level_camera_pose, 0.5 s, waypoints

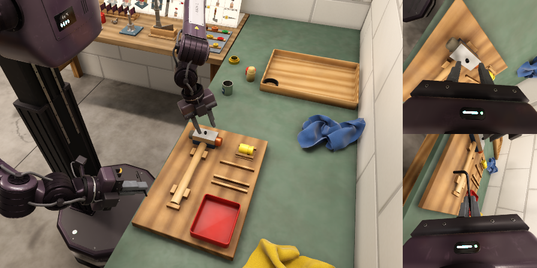R -166 682 472, 78 49 38, 45 -87 21, 4. L 6 720 741, 27 96 -7, 90 -23 37, 41. Base. Camera 825, -1 71 70, 100 1 0
R459671368578549538545413521004 L502680435527596493590477537041 B500500500

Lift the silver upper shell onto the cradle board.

R459671368578549538545413521000 L502680435549586484567451444056
